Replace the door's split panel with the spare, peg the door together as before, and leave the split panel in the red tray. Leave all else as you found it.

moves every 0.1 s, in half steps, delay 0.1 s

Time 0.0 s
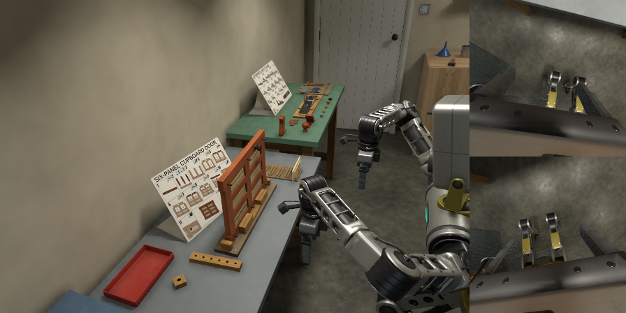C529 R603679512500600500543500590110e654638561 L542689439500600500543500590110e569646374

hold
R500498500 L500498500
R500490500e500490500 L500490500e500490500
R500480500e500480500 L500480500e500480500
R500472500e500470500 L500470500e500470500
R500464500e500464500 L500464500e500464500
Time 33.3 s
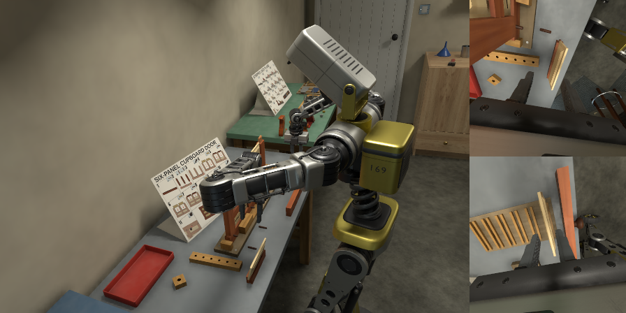C529 R559711622501600503592500461029e623623613 L497690483493598484592500460050e478621425

L494418559e491454556
L494418559e495456554
L490422562e498460554
L486426566e501462559
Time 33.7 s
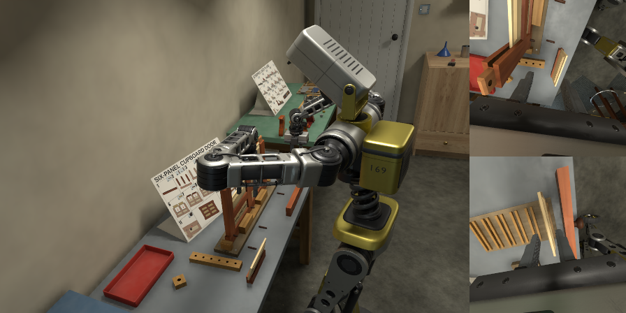C529 R559711622501600503592500461029e623624613 L495672496493598484592500460050e476612437

L480440575e501470564
L471460584e503480574
L467486584e505492573
L466514580
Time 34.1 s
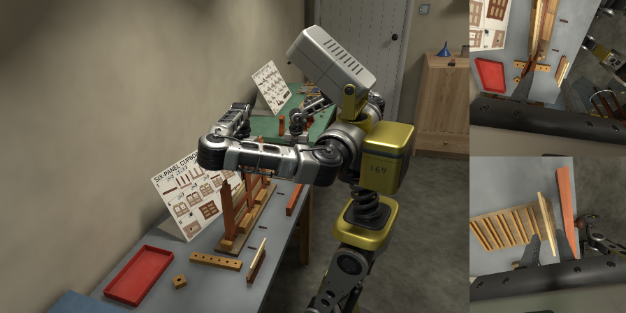C529 R559711622501600503592500461029e623623613 L491659512493598484592500460050e476605451

L474544558
L486572526
L496588505
L499592498
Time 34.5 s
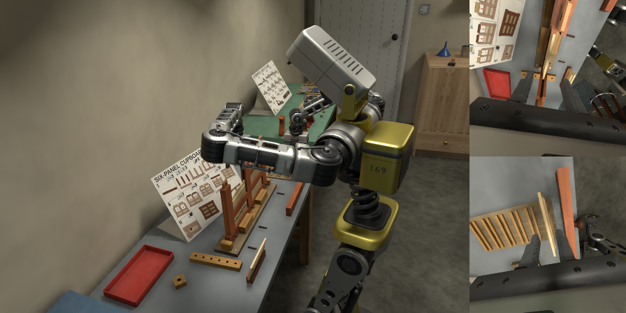C529 R559711622501600503592500461029e623624613 L486667524493598483592499460050e477609463

L502590499e496538501
L502588499e498536504
L500584500e499538506
L500578500e498536508
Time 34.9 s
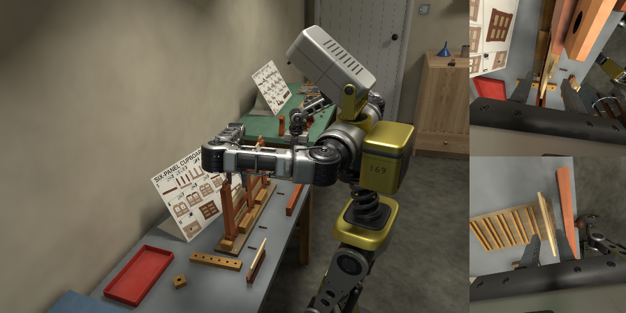C529 R559711622501600503592500461029e623624613 L486686524493598484592500460050e476618464

L500566500
L500556500
L500544500
L500530500
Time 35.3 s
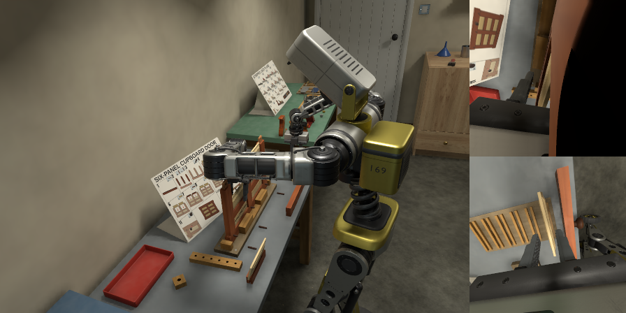C529 R559711622501600503592500461029e623624613 L486701524493598484592500460050e476626466

L500516500
L500506500
L500502500
hold
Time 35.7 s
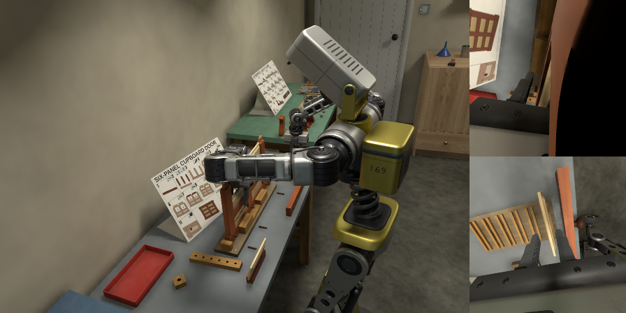C529 R559711622501600503592500461029e623624613 L486706524493598484592500460050e477628466

hold
hold
hold
hold
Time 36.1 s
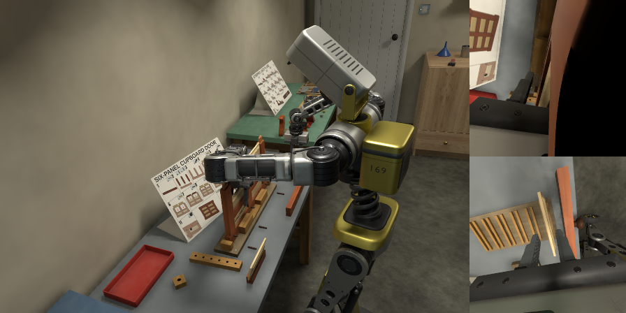C529 R559711622501600503592500461029e623624613 L486706524493598484592500460050e477628466

hold
hold
hold
hold
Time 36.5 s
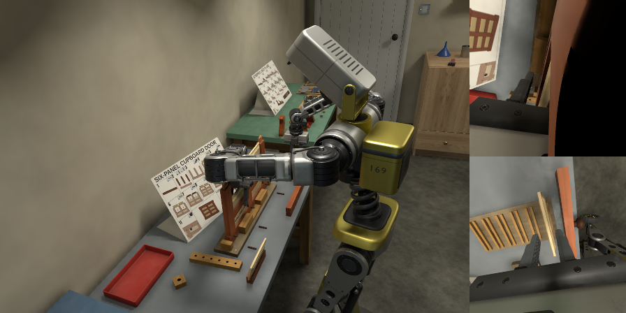C529 R559711622501600503592500461029e623624613 L486706524493598484592500460050e477628466

L500500500500500500460
L500500500500500500460
L500500500500500500460
L500500500500500500479
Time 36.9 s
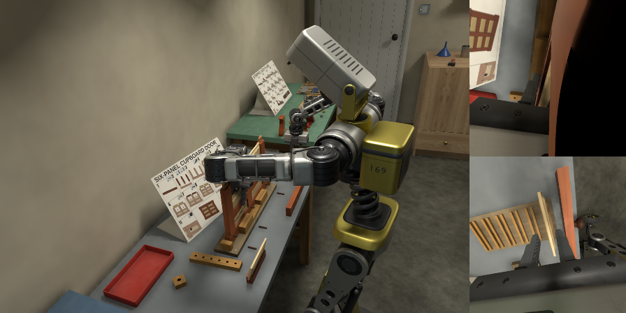C529 R559711622501600503592500461029e623624613 L486706524493598484592500460021e477628466

hold
hold
L500490500
L500470500
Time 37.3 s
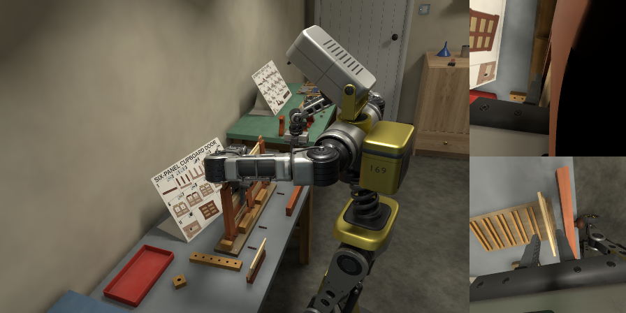C529 R559711622501600503592500461029e623624613 L486706524493598484592500460021e477628466

L500452500
L500442500
L500434500
L500422500e499456491
